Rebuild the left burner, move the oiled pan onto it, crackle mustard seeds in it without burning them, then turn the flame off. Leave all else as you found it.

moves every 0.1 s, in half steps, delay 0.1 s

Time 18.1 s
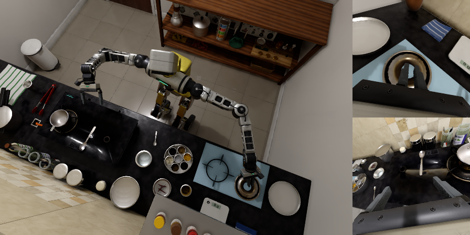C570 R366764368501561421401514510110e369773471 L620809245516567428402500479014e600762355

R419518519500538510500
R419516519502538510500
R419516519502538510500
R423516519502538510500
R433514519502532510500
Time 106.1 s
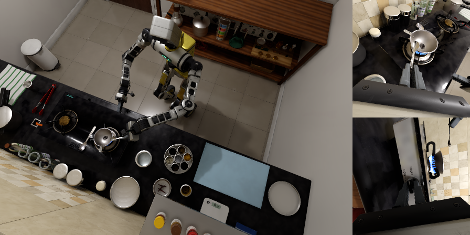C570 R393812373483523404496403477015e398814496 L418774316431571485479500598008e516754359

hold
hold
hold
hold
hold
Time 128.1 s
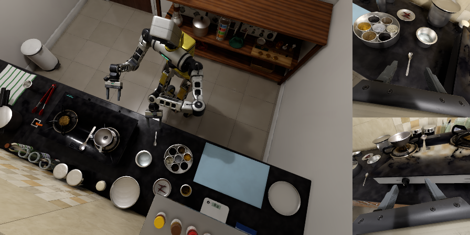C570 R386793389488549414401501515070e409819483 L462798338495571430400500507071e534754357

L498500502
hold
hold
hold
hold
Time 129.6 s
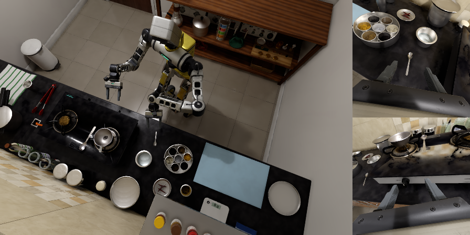C570 R386793389488549414401501515070e409819483 L462798338495571430400500507071e534754357

hold
hold
hold
hold
hold
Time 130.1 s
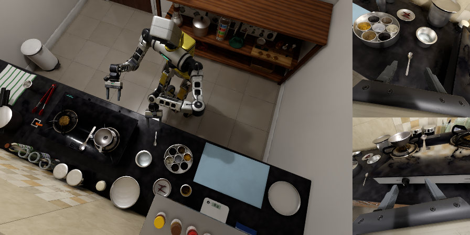C570 R386793389488549414401501515070e409819483 L462798338495571430400500507071e534754357

done
